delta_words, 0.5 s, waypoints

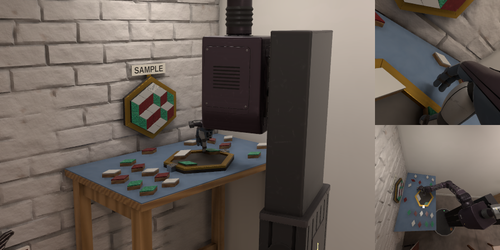R 56 459 1719, 0 99 15, -22 -15 96, 48, tips 13 9 104, 19 70 105, 6 70 105, -8 34 55, -18 33 50. Base. Camera 494, 0 21 98, 100 0 0

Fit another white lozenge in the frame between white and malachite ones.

R left 4 up 28 tipnear 1 ccw 3 open 1t500500500i500500500m500500500r500500500l500500500 B500500500
